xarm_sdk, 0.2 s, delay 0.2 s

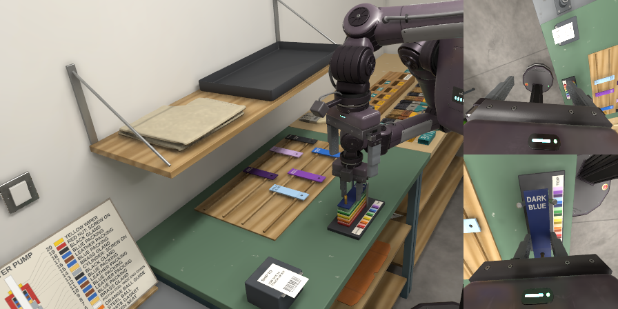R 267 -292 97, 0 0 -100, -42 91 0, 39. L 512 -6 445, 0 0 -100, 0 -100 0, 110. Base. Camera 1047 610 909, -35 -81 -47, -88 45 -13
right.set_servo_cartesian([266.6, -291.6, 97.1, -180.0, -0.2, -154.9])
right.set_gripper_position(300)
left.set_servo_cartesian([511.6, -5.6, 445.4, -179.9, 0.1, -0.1])
left.set_gripper_position(850)
base.move(0.0, 0.0, 0.0)

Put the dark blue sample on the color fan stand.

right.set_servo_cartesian([266.2, -291.2, 85.4, -180.1, -0.2, -154.9])
right.set_gripper_position(225)
left.set_servo_cartesian([511.8, -5.5, 445.4, -179.9, 0.2, -0.1])
base.move(-0.1, 0.0, 0.0)
